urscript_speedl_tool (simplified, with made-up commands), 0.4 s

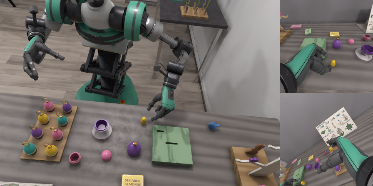R -297 500 516, 78 33 -53, -56 -2 -83, 96, tips 15 -12 123, 21 106 124, 4 106 125, -13 107 122, -28 104 102. L 111 678 442, -54 83 -15, -27 0 96, 22, tips 15 -21 124, 15 -73 125, 6 -44 75, -10 -40 66, -21 -39 59. Camera 750, 7 77 63, 100 -9 0

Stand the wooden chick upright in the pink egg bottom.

right: speedl(in_tool([0.000, 0.000, 0.000, 0.00, 0.00, 0.00]), a=5)
right: rq_move(0)
right: set_thumb([0.000, 0.000, 0.000])
right: set_index([0.000, 0.000, 0.000])
right: set_middle([0.000, 0.000, 0.000])
right: set_ring([0.000, 0.000, 0.000])
right: set_little([0.000, 0.000, 0.000])
left: speedl(in_tool([0.007, -0.001, 0.071, 0.00, 0.00, 0.00]), a=5)
left: rq_move(221)
left: set_thumb([0.000, -0.011, 0.000])
left: set_index([0.001, 0.015, 0.000])
left: set_middle([0.000, 0.000, 0.000])
left: set_ring([0.000, 0.000, 0.000])
left: set_little([0.000, 0.000, 0.000])
